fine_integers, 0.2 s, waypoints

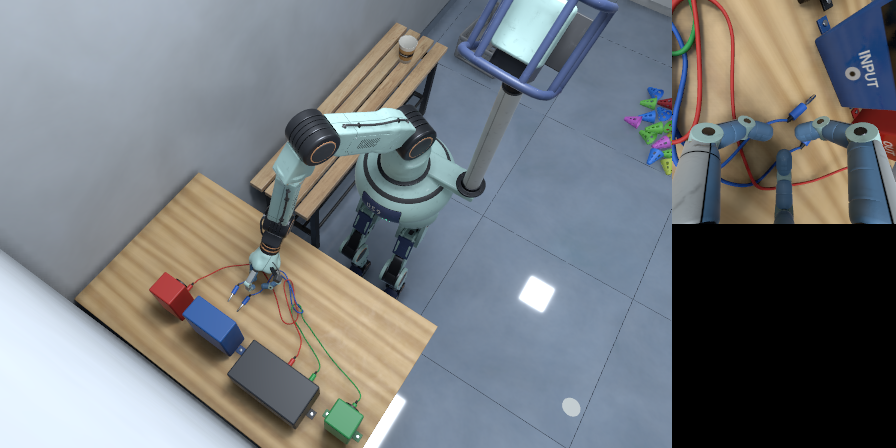R 519 -175 43, 55 -1 -84, 40 -87 27, 28, tips 0 -22 133, 19 11 133, -19 11 132. Base. Camera 861 333 1551, -39 -25 -89, -57 82 2
51904,-17542,4279,27804,7149,8293,2769,0,-2184,13300,1869,1069,13266,-1914,1118,13237,0,0,0

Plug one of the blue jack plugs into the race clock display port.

52452,-17614,4083,27823,6900,8264,2801,0,-2181,13302,1869,1145,13268,-1953,1127,13278,-9,2,0
